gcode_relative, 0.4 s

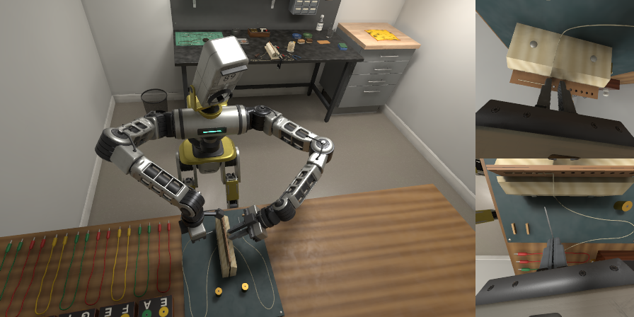R 475 -110 954, 0 0 -100, 98 22 0, 1. L 486 19 956, -1 -82 -58, 100 -2 0, 14. Base. Camera 915 -106 1808, -67 19 -72, 20 98 7

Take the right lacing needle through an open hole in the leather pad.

T1 G91 G1 X8.8 Y26.0 Z5.0 A-0.3 B-0.3 C-11.2 S0.0
